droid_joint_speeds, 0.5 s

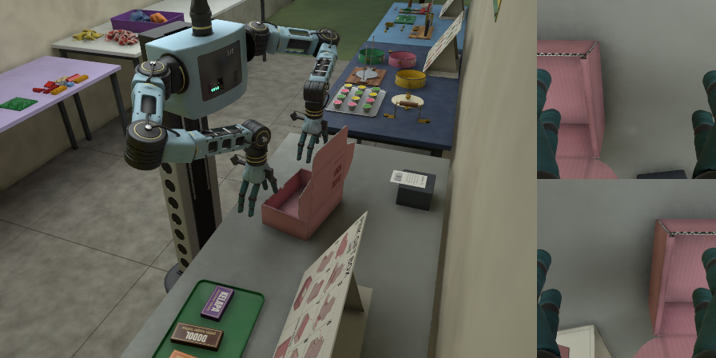R joints 77 52 -99 124 72 -79 -18, 362 -157 140, 0 0 -100, -4 100 0, 112, tips 19 -66 131, 19 66 131, -19 66 131, -19 -66 131. L joints 72 58 -95 128 70 -80 -17, 351 182 139, 0 0 -100, -3 100 0, 112, tips 19 67 131, 19 -66 131, -19 -66 131, -19 66 131. Torso joints 766. Base. Camera 1004 -966 919, -49 66 -57, 81 58 -3

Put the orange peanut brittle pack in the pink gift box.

[0.00, -0.02, 0.00, 0.01, 0.00, -0.01, 0.02, 0.00, 0.000, 0.000, 0.000, 0.000, 0.000, 0.000, 0.000, 0.000, 0.000, 0.000, 0.000, 0.000, 0.00, 0.03, 0.00, 0.02, 0.00, 0.01, -0.01, 0.00, 0.000, 0.000, 0.000, 0.000, 0.000, 0.000, 0.000, 0.000, 0.000, 0.000, 0.000, 0.000, 0.000, 0.089, -0.145, -0.004]
